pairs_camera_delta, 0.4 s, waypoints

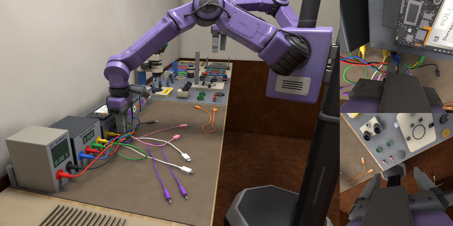R 258 -337 1259, 0 93 37, 54 -31 78, 94. L -166 55 842, 0 93 37, 26 -36 90, 10. Base. Camera 412, 0 -93 -37

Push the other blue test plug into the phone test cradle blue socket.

R: position x=-1 y=+0 z=+0 rotation rx=-0.3 ry=+0.7 rz=+0.0 | L: position x=-11 y=+0 z=+3 rotation rx=+0.0 ry=+0.1 rz=-0.1 grip=-10 | base forward=+0 left=+0 turn_left=+0.0
